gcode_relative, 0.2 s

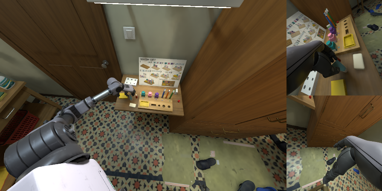R 270 -330 83, 0 0 -100, 100 0 0, 96, tips 15 -12 123, 26 105 124, 5 106 125, -16 106 122, -40 102 103. L 436 446 94, -1 0 -100, -88 47 0, 24, tips 15 -27 124, 22 -67 126, 5 -67 126, -11 -40 66, -27 -38 60. Base. Head 45 60. Camera 207 47 856, 35 36 -87, 71 -70 0

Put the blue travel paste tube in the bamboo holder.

T2 G91 G1 X0.2 Y0.5 Z-10.0 A0.0 B0.0 C0.0 S20.3
T2 M100 (thumb) -0.1 -2.5 0.3
T2 M100 (index) -0.4 4.4 0.0
T2 M100 (middle) 0.0 4.0 0.0
